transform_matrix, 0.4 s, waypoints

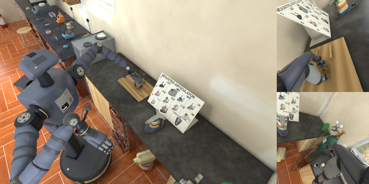R 473 -189 1169, 0 0 -100, 100 0 0, 96, tips 15 -12 123, 21 106 124, 4 106 125, -13 107 122, -28 104 102. L 433 556 878, 0 0 -100, -98 18 0, 19, tips 15 -29 125, 24 -62 126, 6 -64 125, -10 -40 65, -22 -39 59. Base. Camera 780 -496 1973, -21 65 -73, 95 30 -1
right matrix: 0.001 1.000 -0.001 0.473 1.000 -0.001 0.000 -0.189 0.000 -0.001 -1.000 1.169; gripper: 0.096; thumb: 0.015 -0.012 0.123; index: 0.021 0.106 0.124; middle: 0.004 0.106 0.125; ring: -0.013 0.107 0.122; little: -0.028 0.104 0.102
left matrix: -0.181 -0.984 0.001 0.433 -0.984 0.181 -0.002 0.556 0.001 -0.001 -1.000 0.878; gripper: 0.019; thumb: 0.015 -0.029 0.125; index: 0.024 -0.062 0.126; middle: 0.006 -0.064 0.125; ring: -0.010 -0.040 0.065; little: -0.022 -0.039 0.059
base: 0.000 0.000 0.000

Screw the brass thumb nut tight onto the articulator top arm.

right matrix: 0.001 1.000 -0.001 0.473 1.000 -0.001 0.000 -0.189 0.000 -0.001 -1.000 1.168
left matrix: -0.142 -0.990 0.000 0.433 -0.990 0.142 -0.002 0.556 0.002 -0.001 -1.000 0.892; gripper: 0.002; thumb: 0.017 -0.053 0.116; index: 0.022 -0.049 0.122; middle: 0.005 -0.052 0.120; ring: -0.010 -0.040 0.061; little: -0.020 -0.040 0.056
base: 0.000 0.000 -0.001
